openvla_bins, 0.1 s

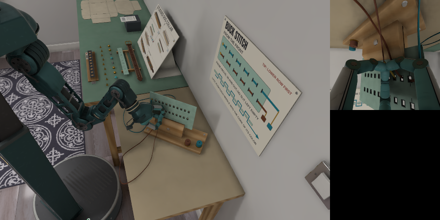R -16 37 1014, 66 21 72, -6 -94 33, 0, tips 0 -5 137, 10 6 137, -6 3 137. Base. Camera 889, 4 -67 -74

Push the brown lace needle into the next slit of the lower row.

129 127 128 130 130 127 7 128 128 128 128 128 128 128 128 128 128 128 128
